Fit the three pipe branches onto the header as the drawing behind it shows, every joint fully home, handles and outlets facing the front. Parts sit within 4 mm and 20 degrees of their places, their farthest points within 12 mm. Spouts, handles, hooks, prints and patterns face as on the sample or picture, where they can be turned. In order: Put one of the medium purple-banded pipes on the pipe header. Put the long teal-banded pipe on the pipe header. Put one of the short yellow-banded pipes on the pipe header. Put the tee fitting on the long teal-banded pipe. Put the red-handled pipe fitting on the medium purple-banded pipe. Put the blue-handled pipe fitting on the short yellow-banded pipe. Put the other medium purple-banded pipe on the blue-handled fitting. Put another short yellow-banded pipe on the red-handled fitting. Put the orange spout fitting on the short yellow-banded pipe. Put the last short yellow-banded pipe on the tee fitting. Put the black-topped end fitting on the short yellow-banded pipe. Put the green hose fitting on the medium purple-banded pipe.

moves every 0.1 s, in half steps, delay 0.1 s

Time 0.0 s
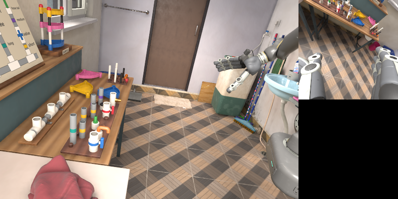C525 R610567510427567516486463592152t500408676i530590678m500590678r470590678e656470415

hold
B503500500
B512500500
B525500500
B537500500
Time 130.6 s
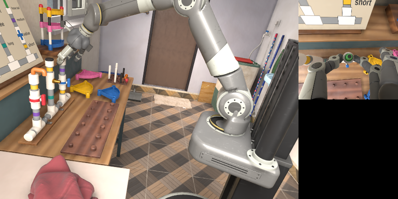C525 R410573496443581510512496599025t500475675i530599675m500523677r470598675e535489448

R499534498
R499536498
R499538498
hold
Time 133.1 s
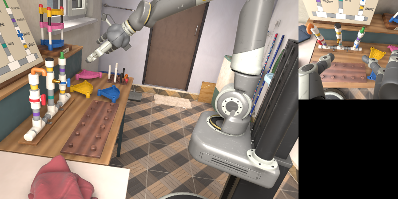C525 R451556476429570505503496600084t500445676i530624658m500553678r470624657e582469432

hold
hold
R500500500
hold
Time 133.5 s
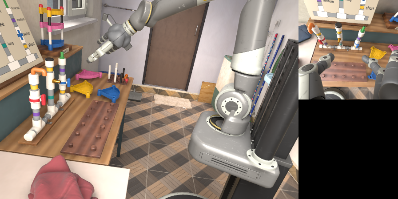C525 R451556476430571505503496600084t500445676i530623658m500553678r470624657e582469432

hold
hold
hold
hold
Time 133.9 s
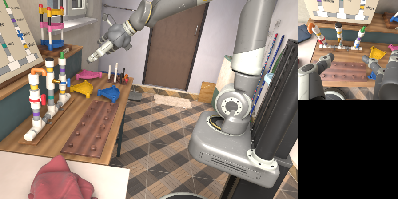C525 R451556476430571505503496600084t500445676i530623658m500553678r470624657e582469432

hold
hold
hold
hold
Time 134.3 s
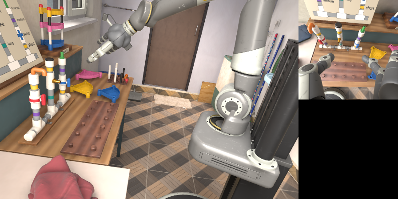C525 R451556476430571505503496600084t500445676i530623658m500553678r470624657e582469432

done
